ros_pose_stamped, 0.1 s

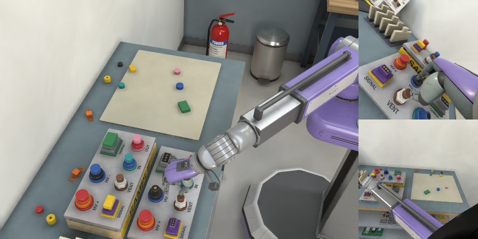R 478 613 98, 9 3 -100, 93 35 9, 13, tips 15 25 122, 15 71 123, 6 36 85, -9 31 76, -18 31 68. Base. Camera 230 1204 1086, 25 -64 -72, -93 -38 1
pose: {position: {x: 0.4775, y: 0.6129, z: 0.0978}, orientation: {x: 0.569, y: 0.821, z: 0.037, w: 0.029}}
gripper: {position: 0.0131}
thumb: {thumb_x: 0.0147, thumb_y: 0.0250, thumb_z: 0.1219}
index: {index_x: 0.0147, index_y: 0.0707, index_z: 0.1231}
middle: {middle_x: 0.0060, middle_y: 0.0356, middle_z: 0.0850}
ring: {ring_x: -0.0085, ring_y: 0.0308, ring_z: 0.0764}
little: {little_x: -0.0178, little_y: 0.0313, little_z: 0.0679}
base: {forward: 0.0000, left: 0.0000, turn_left: 0.000}

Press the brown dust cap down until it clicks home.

pose: {position: {x: 0.4787, y: 0.6133, z: 0.0872}, orientation: {x: 0.569, y: 0.820, z: 0.044, w: 0.030}}
gripper: {position: 0.0137}
thumb: {thumb_x: 0.0149, thumb_y: 0.0253, thumb_z: 0.1220}
index: {index_x: 0.0146, index_y: 0.0706, index_z: 0.1232}
middle: {middle_x: 0.0061, middle_y: 0.0364, middle_z: 0.0863}
ring: {ring_x: -0.0086, ring_y: 0.0312, ring_z: 0.0779}
little: {little_x: -0.0176, little_y: 0.0320, little_z: 0.0693}
base: {forward: -0.0001, left: 0.0000, turn_left: 0.000}
